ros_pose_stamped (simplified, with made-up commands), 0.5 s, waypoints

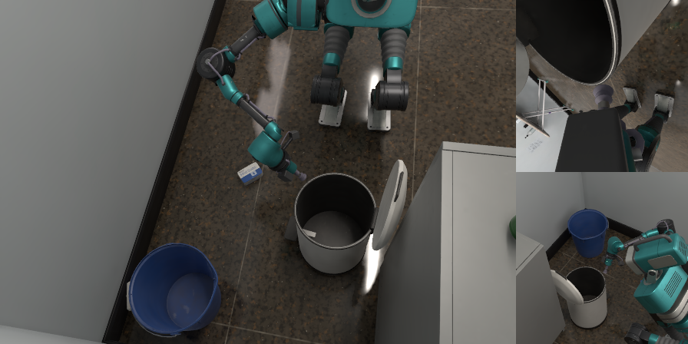R 526 -136 383, 2 60 -80, -13 -79 -60, 40. Camera 1072 -13 1546, -42 -20 -89, -19 97 -13
pose: {position: {x: 0.5258, y: -0.1357, z: 0.3829}, orientation: {x: -0.946, y: 0.063, z: 0.013, w: 0.317}}
gripper: {position: 0.0400}

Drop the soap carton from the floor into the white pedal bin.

pose: {position: {x: 0.4574, y: -0.2578, z: 0.2546}, orientation: {x: -0.977, y: 0.085, z: 0.010, w: 0.195}}
